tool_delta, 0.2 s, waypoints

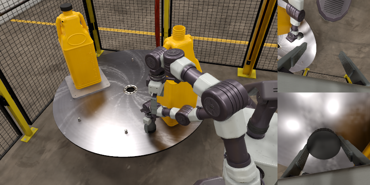R 3 1320 1078, 0 100 -1, 56 1 83, 88. L 41 687 700, 0 100 0, -32 0 -95, 104. Camera 1326, -4 67 75, 100 6 0

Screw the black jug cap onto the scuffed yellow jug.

R500500471500500500485 L501500472500500500500
